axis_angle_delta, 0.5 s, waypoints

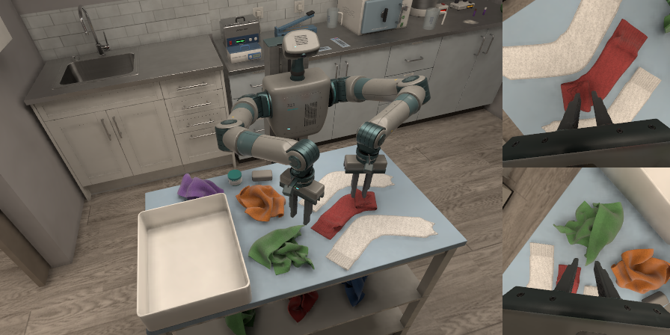R 740 -233 946, -1 0 -100, -82 -57 0, 39. L 660 21 895, 0 0 -100, -31 -95 0, 27. Base. Camera 1373 -485 1761, -74 13 -66, 23 97 -7

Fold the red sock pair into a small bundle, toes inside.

right position: -0.1 0.8 -0.1; rotation: 0.00 0.00 -1.00 20.9
left position: 2.4 4.0 2.4; rotation: 0.19 0.17 -0.97 0.5; gripper: 3.3
